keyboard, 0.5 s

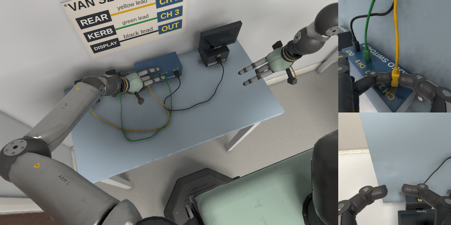R 361 677 477, -9 96 25, -93 0 -36, 21, tips 0 -20 129, 23 102 129, 0 18 131, -23 102 129. L -110 782 487, 55 71 45, -68 69 -25, 6, tips 0 14 127, 23 -84 143, 0 -10 130, -23 -78 145. Base. Camera 824, -2 91 41, 100 3 0

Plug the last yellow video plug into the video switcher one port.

L> d3 f1 s7 x6 thumb 0 8 6 index 0 3 2 middle 0 -12 12
